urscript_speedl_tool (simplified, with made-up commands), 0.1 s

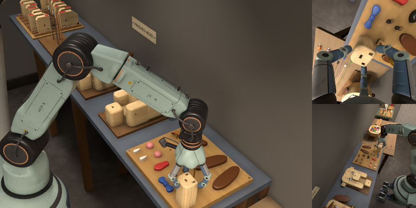R 114 854 767, 1 100 0, 84 -1 54, 67, tips 0 -41 146, 36 20 147, -37 21 147. Base. Camera 957, 1 59 80, 100 -2 0

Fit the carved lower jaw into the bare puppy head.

speedl(in_tool([0.000, 0.000, 0.000, 0.00, 0.00, 0.00]), a=5)
rq_move(170)
set_thumb([0.000, 0.020, 0.000])
set_index([-0.023, -0.007, 0.000])
set_middle([-0.013, 0.009, 0.000])
set_base([0.000, 0.000, 0.00])
